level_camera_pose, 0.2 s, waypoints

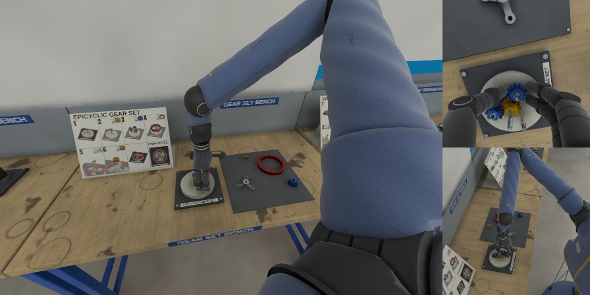R -70 539 480, 0 100 0, -9 0 -100, 37, tips 0 -30 177, 15 28 178, -15 29 178. Head -33 37. Camera 587, 0 60 80, 100 0 0
R483635370500600500491500400037t500500500i500500500m500500500 E500500

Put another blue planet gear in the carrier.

R482628370500600500491500400038i500502501
